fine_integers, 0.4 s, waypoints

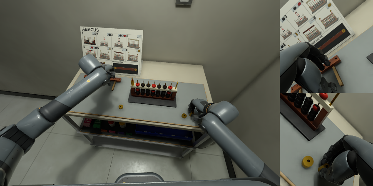R 442 -295 41, 1 0 -100, 100 2 1, 6, tips 17 36 123, 25 58 124, 6 57 124, -13 40 61. L 634 155 115, 2 -1 -100, -99 15 -2, 42, tips 17 -18 124, 26 -76 125, 6 -76 125, -13 -40 66. Camera 125 -2 634, 62 -2 -79, -3 -100 0
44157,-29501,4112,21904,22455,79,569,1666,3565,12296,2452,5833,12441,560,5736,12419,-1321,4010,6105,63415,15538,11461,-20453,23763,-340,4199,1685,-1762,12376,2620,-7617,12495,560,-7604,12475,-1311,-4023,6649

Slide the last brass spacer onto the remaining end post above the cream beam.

44355,-29354,5435,21912,22460,72,0,1853,4789,11879,2352,5086,12216,560,5252,12213,-1321,4061,5843,68772,21729,8681,-20451,23760,-138,4196,1707,-1781,12374,2597,-7627,12492,560,-7587,12470,-1317,-4025,6671
